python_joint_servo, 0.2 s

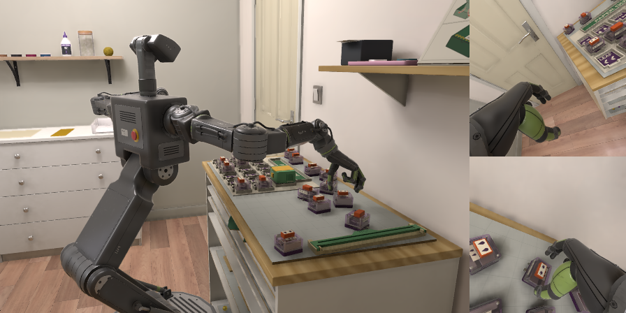R joints 114 99 -115 101 56 -67 57, 389 -607 930, 0 0 -100, 67 -74 0, 69, tips 15 5 125, 24 89 126, 6 89 126, -10 40 66, -21 39 60. L joints 105 89 -97 118 88 -61 11, 421 359 1001, 0 0 -100, -94 34 0, 60, tips 15 -9 125, 24 -84 125, 7 -84 126, -10 -41 66, -21 -39 59. Torso joints 394. Base. Camera -673 -1222 1339, 66 71 -24, 73 -68 -1
right.servo_j([1.994, 1.728, -2.015, 1.768, 0.969, -1.174, 0.999])
right.gripper.move(0.069)
right.move_thumb(0.015, 0.005, 0.125)
right.move_index(0.024, 0.089, 0.126)
right.move_middle(0.006, 0.089, 0.126)
right.move_ring(-0.010, 0.040, 0.066)
right.move_little(-0.021, 0.039, 0.060)
left.servo_j([1.839, 1.554, -1.690, 2.067, 1.530, -1.061, 0.190])
left.gripper.move(0.060)
left.move_thumb(0.015, -0.009, 0.125)
left.move_index(0.024, -0.084, 0.125)
left.move_middle(0.007, -0.084, 0.126)
left.move_ring(-0.010, -0.041, 0.066)
left.move_little(-0.021, -0.039, 0.059)
torso.move(0.394)
base.move(0.000, 0.000, 0.000)

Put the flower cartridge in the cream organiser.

right.servo_j([1.961, 1.725, -2.048, 1.766, 0.946, -1.119, 1.040])
left.move_thumb(0.015, -0.010, 0.125)
left.move_ring(-0.010, -0.041, 0.065)
